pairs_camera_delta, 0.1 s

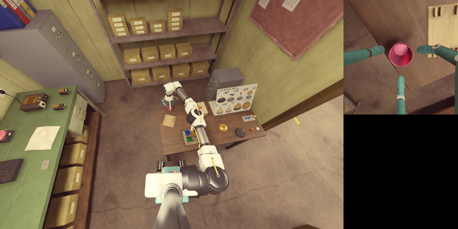R -26 -87 1233, 0 47 88, -76 57 -31, 68, tips 0 -40 199, 35 20 200, -35 20 200. Base. Camera 1940, 0 -47 -88

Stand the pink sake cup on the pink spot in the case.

position x=+1 y=+11 z=+18 grip=-10 thumb thumb_x=+0 thumb_y=+5 thumb_z=+1 index index_x=-5 index_y=-3 index_z=+0 middle middle_x=+4 middle_y=-3 middle_z=+0 | base forward=+0 left=+0 turn_left=+0.0
